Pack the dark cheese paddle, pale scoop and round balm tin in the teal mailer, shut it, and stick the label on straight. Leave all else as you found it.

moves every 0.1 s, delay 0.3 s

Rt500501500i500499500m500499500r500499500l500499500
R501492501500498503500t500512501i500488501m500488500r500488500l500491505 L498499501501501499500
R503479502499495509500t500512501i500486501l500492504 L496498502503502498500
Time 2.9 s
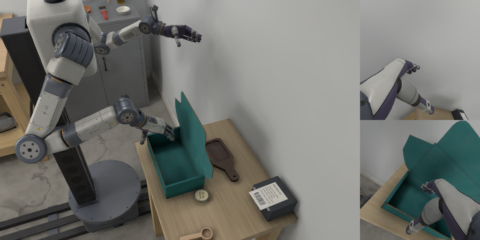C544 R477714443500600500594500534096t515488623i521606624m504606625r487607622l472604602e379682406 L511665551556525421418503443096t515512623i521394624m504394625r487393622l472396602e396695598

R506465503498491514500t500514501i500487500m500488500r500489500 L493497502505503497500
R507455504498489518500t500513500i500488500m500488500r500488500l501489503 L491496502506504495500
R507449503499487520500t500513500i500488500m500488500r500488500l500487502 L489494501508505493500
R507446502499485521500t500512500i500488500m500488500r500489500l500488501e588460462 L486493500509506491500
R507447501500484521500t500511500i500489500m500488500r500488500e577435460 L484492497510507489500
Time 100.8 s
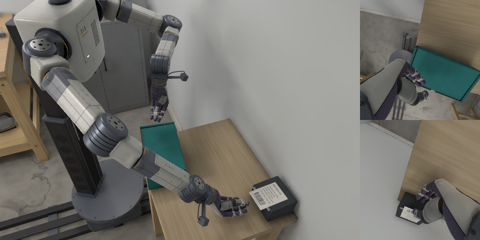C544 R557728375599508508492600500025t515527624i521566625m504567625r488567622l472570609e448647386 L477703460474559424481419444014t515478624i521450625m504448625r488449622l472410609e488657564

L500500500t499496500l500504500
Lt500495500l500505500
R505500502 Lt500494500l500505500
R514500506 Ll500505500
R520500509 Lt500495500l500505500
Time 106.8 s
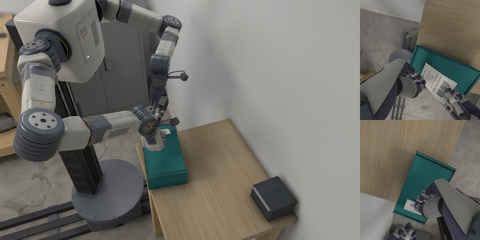C544 R483705439514552584508584446000t515540624i521550626m504552625r488547622l472549610e418622363 L477703460474559424481419444000t515459624i521449626m504451625r488449622l473447609e488657564

R503519485 L502512485
R502517488 L502511487
R501515492 L502510489
R501514495 L502509490
R501513495 L502508491
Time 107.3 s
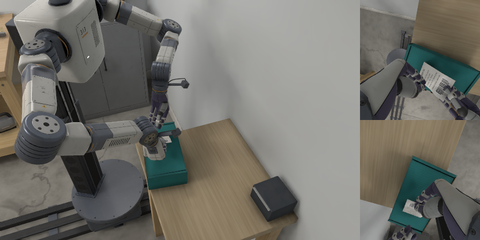C544 R484712434514552584507584447000t515540624i521550626m504552625r488547622l472549610e418624363 L478707455474559424481419444000t515459624i521449626m504451625r488449622l473447609e488659559

R501508497 L501505494
hold
hold
hold
R500500500
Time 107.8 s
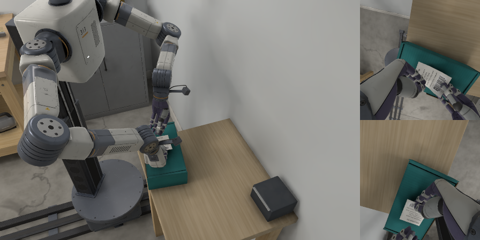C544 R484719431514552584507584447000t515540624i521550626m504552625r488547622l472549610e419627364 L479712450474559424481419444000t515459624i521449626m504451625r488449622l473447609e487661554

hold
R500496501500501499500 L500497503
R498487505500503498500 L498492510
R498485506500503498500 L498491511
R499494503500502499500 L499496504
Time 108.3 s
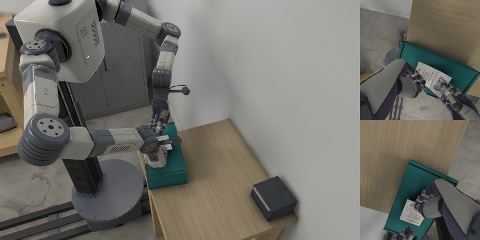C544 R484718431514552584508584446000t515540624i521550626m504552625r488547622l472549610e419627364 L479712450474559424481419444000t515459624i521449626m504451625r488449622l473447609e487661554

R500505498 L501503496
R501513494 L502508490
R501512495 L502508490
R501506498m500497499
hold
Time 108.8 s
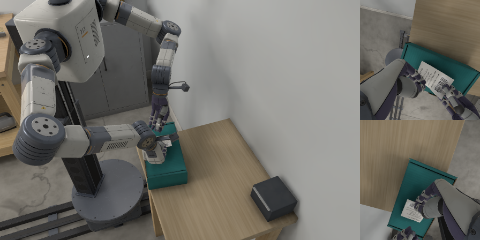C544 R484716432518552583507584446000t515540624i521550626m504552625r488547622l472549610e417626363 L479710452474559423481419444000t515459624i521449626m504451625r488449622l473447609e487660556

hold
R500500500
L501502499
L501509496
R500500500500499501500 L501515493
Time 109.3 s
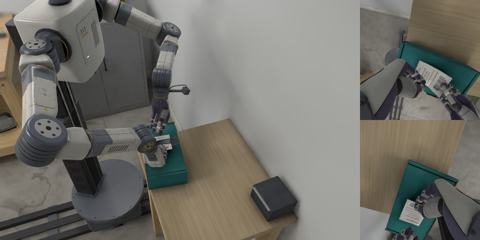C544 R484718431518552584507584446000t515540624i521550626m504552626r488547622l472549610e418627363 L479712450474559424481419444000t515459624i521449626m504451625r488449622l473447609e487661554

R500500500500498501500 L501516493
L501514494
L501513496
L500512498
L500511499
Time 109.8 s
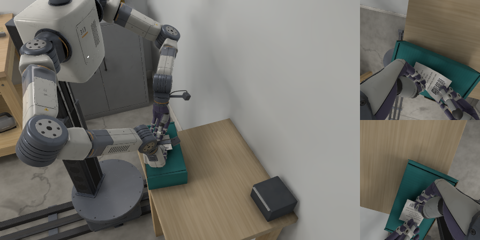C544 R484718431516552584508584446000t515540624i521550626m504552626r488547622l472549610e418627363 L480717448474559424481419444000t515459624i521449626m504451625r488449622l473447609e486663552

L500509499
L500506499
hold
Lt500496499
hold
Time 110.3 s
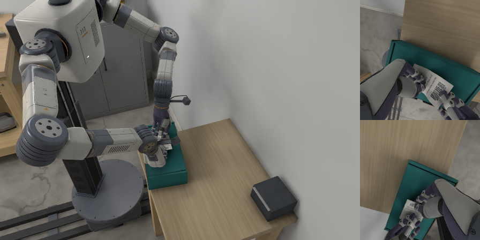C544 R484718431516552584508584446000t515540624i521550626m504552626r488547622l472549610e418627363 L480722447474559424481419444000t515460624i521450625m504453624r488449622l473447609e485665550

hold
hold
hold
hold
R501501500
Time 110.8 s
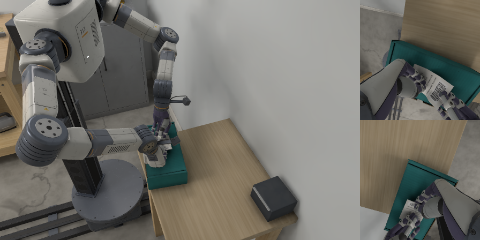C544 R484718431516552584508584446000t515540624i521550626m504552626r488547622l472549610e418627363 L480722447474560424481420444000t515460624i521450625m504454624r488449622l473447609e485665550

Re503497501
hold
Li500501499
hold
R501500500t500506498i500496498m500498499
Rt499500500i500501500m500499500
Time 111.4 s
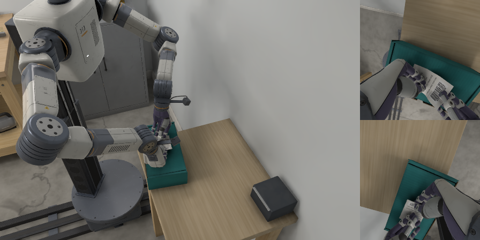C544 R484718431516552584508584446000t515540624i521550626m504552626r488547622l472549610e419626364 L480722447474560424481420443000t515460624i521450625m504454624r488449622l473447609e484665550

Rt500498500i500502500m500502500r500502500l500502500 Li500502500
Rt500496500i500504500m500504500r500505500l499504500
Rt500490500i500514501m500509499r500511500l500513500
Rt500493500i500516500m500511499r500514500
Rt500497500i500511499m500507499
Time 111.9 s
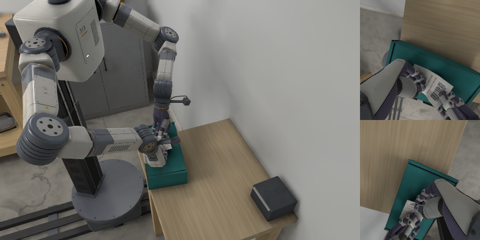C544 R484718431516552584508584446000t515538624i521552626m504554626r488548622l472550610e419626364 L480722447474560424481420443000t515460624i521450625m504454624r488449622l473447609e484665550

Ri500503499m501503500l500505500
R502500495i500497500
R502499491i500496500
R503499488
R503499488i500498500
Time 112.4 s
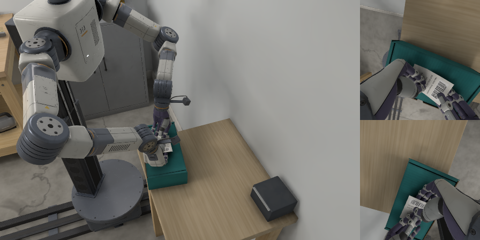C544 R484718432516552584508584446018t515532624i521566625m504562625r488563622l472564610e419626364 L480722447474560424480420444000t515460624i521450625m504454624r488449622l473447609e484665550

R504499486m500499500
R504500482
R503501484i500499500m499498500
hold
R501501498
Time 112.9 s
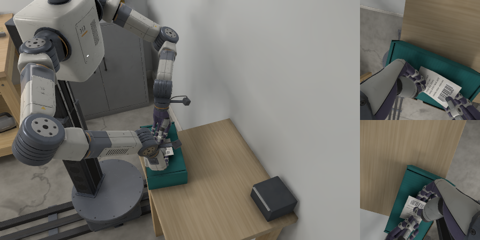C544 R485717427516552584508584446016t515532624i521563625m505564625r488563622l472565610e417626363 L480722447474560424481420443000t515460624i521450626m504454623r488449622l473447609e484665550

Ri501500500
hold
hold
L500496499
R500500501 L500488498
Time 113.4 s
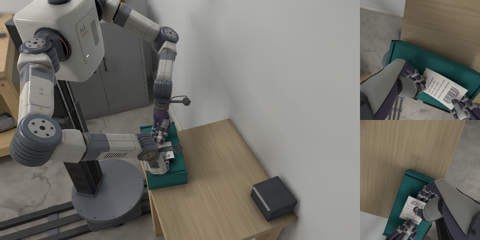C544 R486718423516552584508584446015t515532624i521562625m504562625r488563622l472565610e415626362 L480722447474560424481420443000t515460624i521450626m504454624r488449622l473447609e484665550

R500500505 L501487496
R498500509i499500500 L501491495
R497500511 L501495493
R497500512 L502497492
R498500512 L502499491
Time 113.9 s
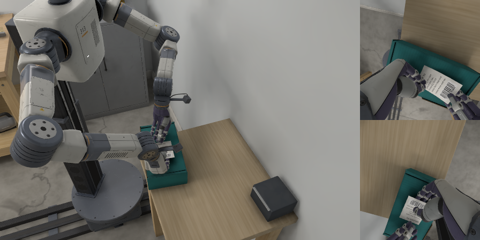C544 R486718424516552584508584446015t515532624i522562625m504562625r488563622l472565610e416626363 L480718446474559424481419444000t515459624i521449626m504451625r488449622l473447609e485663550

R498501511 L502499492t501496499
R499501507 L501499495
R499500504
hold
Ri500501500
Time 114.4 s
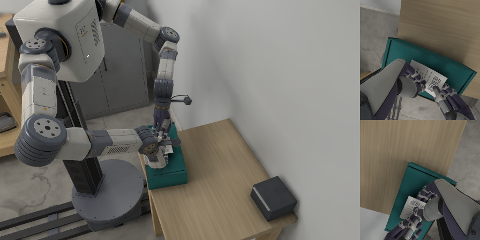C544 R485718430516552584508584446015t515532624i521562625m504562625r488563622l472565610e418627363 L481717442474559424481419444000t515459624i521449626m504451625r488449622l473447609e485663546

hold
R501500499 L500502500
R502500500 L500506499
R502500500 L501510499
Ri501500500 L500510499
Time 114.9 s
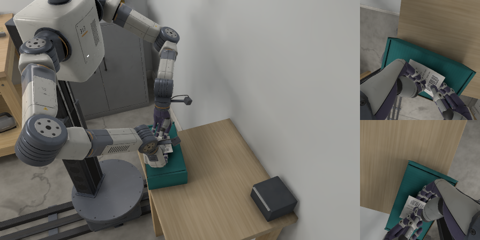C544 R485718430516552584508584446015t515532624i521563625m504562625r488563622l472565610e418627363 L481717442474559424481419444000t515459624i521449626m504451625r488449622l473447609e485663545

L500509499t500497499
Ri500499500 L500509498
L500507499
hold
R501501500m501500500 Lt501496499
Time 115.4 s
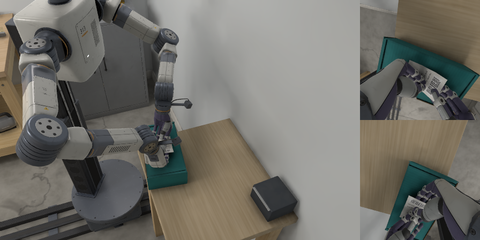C544 R485718430516552584508584446016t515532624i522562625m504563625r488563622l472565610e418627363 L481721441474559424481419444000t515459624i521449626m504451624r488449622l473447609e484664545

hold
hold
R501500496
R502500492
R503500489m500499499
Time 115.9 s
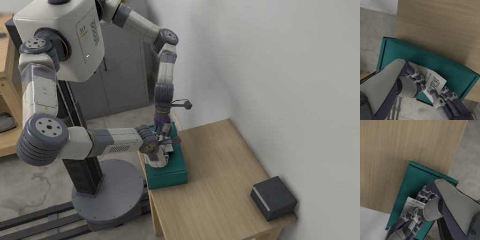C544 R485718431516552584508584446015t515532624i521562625m504562625r488563622l472565610e419627364 L481722441474560424481420444000t515460624i521449626m504453624r488449622l473447609e484664544

R504500487
R504500483 L500504500t500496498
R504499482
R503499487
hold
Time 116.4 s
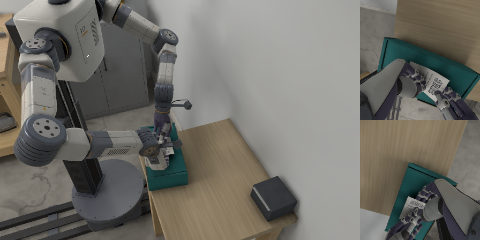C544 R486718428516552584508584447016t515532624i521562626m504563625r488563622l472565610e417627363 L481722441474559424481419444000t515460625i521450625m505453624r488449622l473447609e484664544

R501500497
hold
hold
hold
R500500501t500489500i500513499m500511500r500510500l501510500
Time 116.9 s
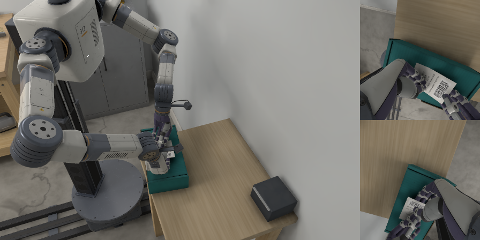C544 R487718423516552584508584446015t515532624i521562625m504562625r488563622l472565610e416627363 L481722441474559424481419444000t515460624i521450625m505454624r488449622l473447609e484664544

R500498502i500515499e501497500
R500497503i500514499r500508500l500508499e501497500
R500498503i500503500m500507501e501497500
R500499503i500498501
R500498503i500496501m499504501
R499498503m499503501
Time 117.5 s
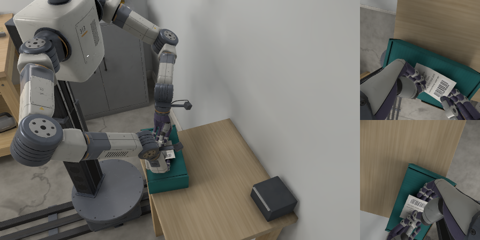C544 R487717424516552584508584446034t515523624i521574625m504569624r488572622l473574610e416626363 L481722441474559424481419444000t515460624i521450625m505454624r488449622l473447609e484665544

R499498503
R500499502
hold
R501500497m499500500
R502500492m500498500
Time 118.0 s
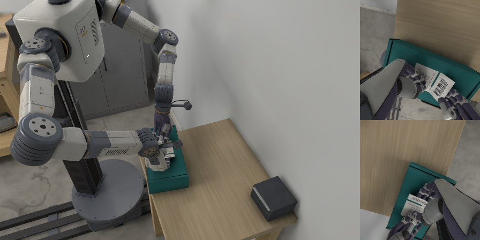C544 R486716425516552584508584446038t515521624i521573626m504574625r488573622l472576609e416625363 L481722441474559424481419444000t515460624i521450625m505454623r488449622l473447609e484664544

R503500489
R503500489
R502500493
hold
hold
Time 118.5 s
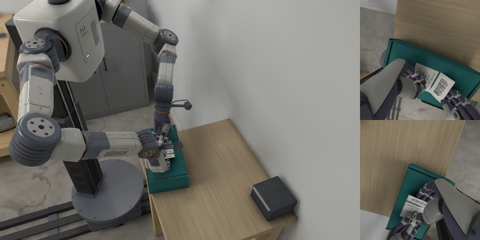C544 R487715423516552584508584446037t515521624i521573626m503574626r488573622l472576609e415625362 L481722441474559424481419444000t515460624i521450625m505454623r488449622l473447609e484664544

R503501486t500505501i500494500m500493500r500493499l500493500
R506501471t500511501i500488500m500487500r500487499l500487500
R508501458t500512500i500488500m500488499l500488500 L501503501
R508502454t501505499i500497499m501498499r500494500 L501502501
R508502458t501509498i500495499m501497499
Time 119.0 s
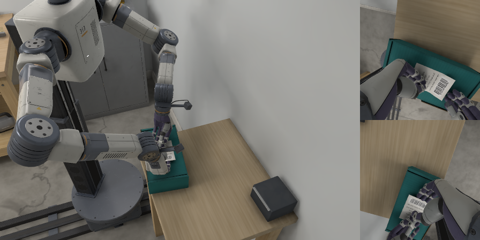C544 R487715419516552584508584446035t515522624i521572626m504571626r488572622l472574609e414625362 L481722441474559424481419444000t515460624i521450625m505454623r488449622l473447609e484664544

R506504468t500502499i500498500m500499500
R504514479t500506498i500495499m500497499
R503525489t501509497i500494498m500497499e513507504
R501529496t501510497i500494498m500497499
R500526501 L502502501
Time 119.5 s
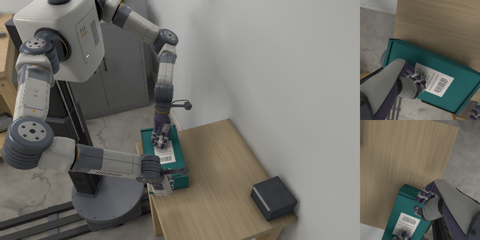C544 R491716399516552584508584447009t516536623i521560625m504560625r487560621l472562609e411627361 L481722441474559424481419444000t515460624i521450625m505454624r488449622l473447609e484664544

R499522504t499493502i500504501m500502501 L502502499
R500518505t499491504i500505502 L502502495
R500510503t499492503 L504502487
R501504501 L505502479
L506503475
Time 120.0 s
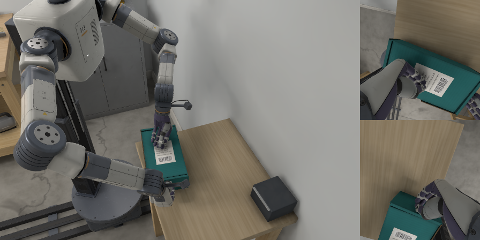C544 R491728396516552584508584447000t516543621i521555624m504557624r487560621l472562609e416632363 L481722441474559424481419444000t515460624i521450626m504454624r488449622l473447609e484664544

Rt500498501 L505503474
Rt500498501 L505503475
L505503475
Rt500497500 L505502475
L505502475
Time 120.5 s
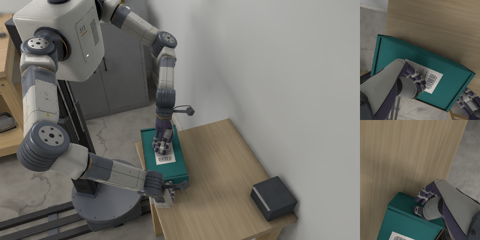C544 R491731397516552584508584446009t515535624i521560626m504560625r487560621l472562609e417633364 L483722433474560424481420444000t515460624i521450626m504453624r488449622l473447609e482663534

L505502476
Rt500497501 L505502478
Rt500497501 L503502486
L502502494
Rt499496501
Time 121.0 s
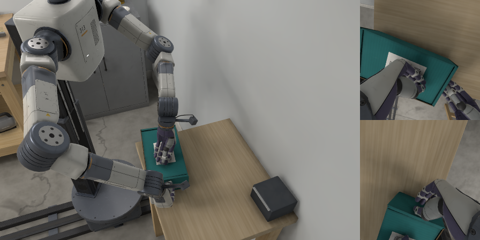C544 R491731397516552584508584446010t515535624i521560626m504560625r487560621l472562609e417633364 L485722420474560424481420443000t515460624i521450626m504453624r488449622l473447609e479661521

Lm500498501
hold
R501495497 L501495500
R501483493 L501482501
R502474490t500484499i500512500m500512500r500510500l500511500 L500470503t500499500i500499500m500496501r500497501l499497501
R502470489t500477499i500522500m500521500r500521500l500520501 L499465506t500512502i501485502m499487502r499487502l497486503e515484510
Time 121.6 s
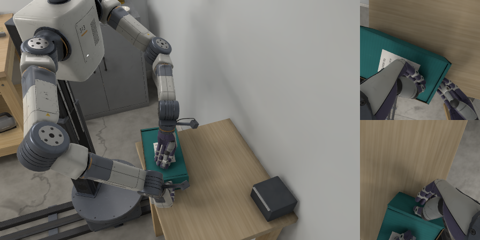C544 R491731397516552584508584446010t515535624i521560626m504560625r487560621l472562609e417633364 L486722416474560424481420444000t515460624i521450626m504453624r488449622l473447609e477660517

R501468491t501479500i500523500m500518501l498522501 L500464512t500527501i501472501m499470501r500476501l498475502e519479515
R501465493t500488500m500515501r500513500l500514500 L502461521t500530500i500469500m500469500r500474500l501476500
R502462494t500496500m500508500r500508500l501507499e488485496 L504457529i499480498r501483499l501483498e523472531
R502459494e488485497 L504453534i499491498m500491499r500489499l502489498e523466534
R501458495e488487497 L504453534r500493499l501493498
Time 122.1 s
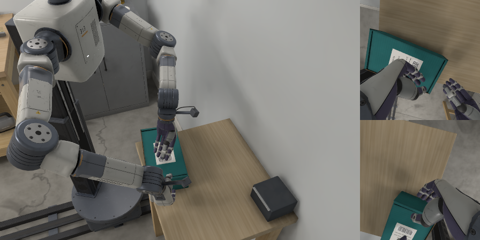C544 R492719393516552584508584446052t515512625i521580626m504578625r487578622l472582610e412628362 L486708418474559423481419444021t515472625i522435627m504436627r487436623l470433612e483653522

R501461495 L503455532
R501467495 L502462527
R501475496 L502471520
R501484497 L502482512
L501492505
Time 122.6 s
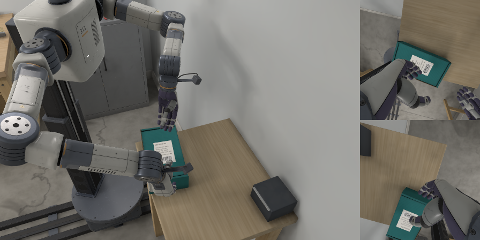C544 R493698390516552584508584446063t515508625i521585626m504586625r487586622l473588609e405621360 L488684435474559423481419444062t515492624i521415625m504415625r487414622l472413609e493639539

R500499500
hold
hold
hold
hold
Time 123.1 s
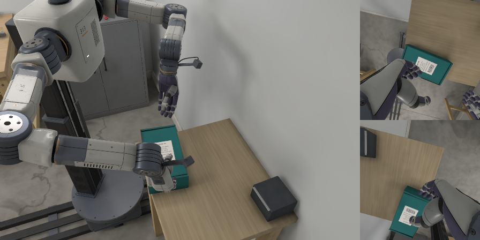C544 R493690389516552584508584446063t515508625i521585626m504586625r487586622l473588609e403620360 L488676441474559424481419444062t515492624i521415625m504415625r487414622l472412609e495635544

hold
hold
hold
hold
hold
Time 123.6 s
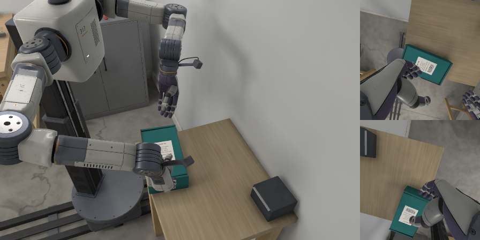C544 R493690389516552584508584446063t515508625i521585626m504586625r487586622l473588609e403620360 L488676441474559424481419444062t515492624i521415625m504415625r487414622l472412609e495635544

hold
hold
hold
hold
hold
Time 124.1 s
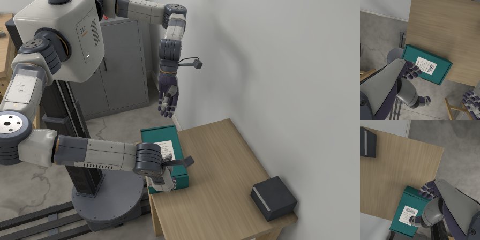C544 R493691389516552584508584446063t515508625i521585626m504586625r487586622l473588609e403620360 L488676441474559424481419444062t515492624i521415625m504415625r487414622l472412609e495635544

done
